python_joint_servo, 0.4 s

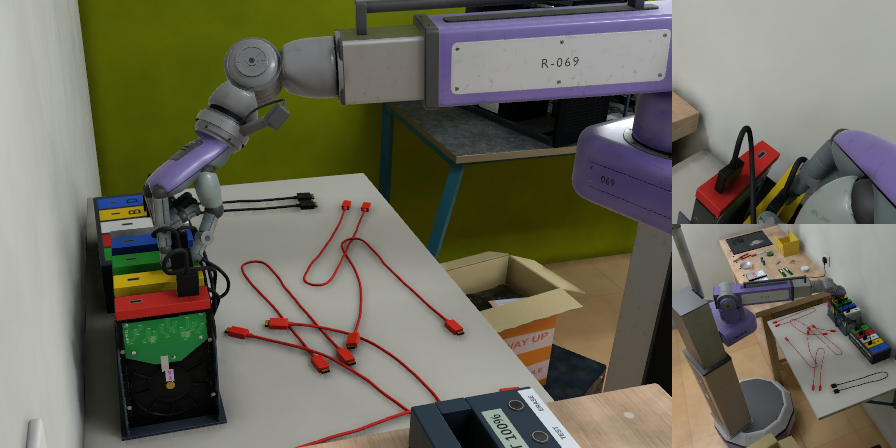R joints 31 86 78 35 -58 -32, 653 -229 185, 8 28 -96, 99 -9 6, 0, tips 23 42 119, 14 73 123, 7 32 70, -8 29 63, -17 31 56. Torso joints 705. Base. Camera 971 518 604, -52 -74 -43, -82 57 2
arm.servo_j([0.546, 1.502, 0.078, 0.613, -1.015, -0.564])
arm.gripper.move(0.000)
arm.move_thumb(0.023, 0.042, 0.119)
arm.move_index(0.014, 0.073, 0.123)
arm.move_middle(0.007, 0.032, 0.070)
arm.move_ring(-0.008, 0.029, 0.063)
arm.move_little(-0.017, 0.031, 0.056)
torso.move(0.705)
base.move(0.000, 0.000, 0.000)

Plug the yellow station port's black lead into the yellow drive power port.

arm.servo_j([0.511, 1.508, 0.074, 0.492, -0.992, -0.521])
arm.move_thumb(0.021, 0.071, 0.101)
arm.move_index(0.023, 0.026, 0.105)
arm.move_ring(-0.009, 0.029, 0.063)
arm.move_little(-0.017, 0.031, 0.058)
torso.move(0.704)
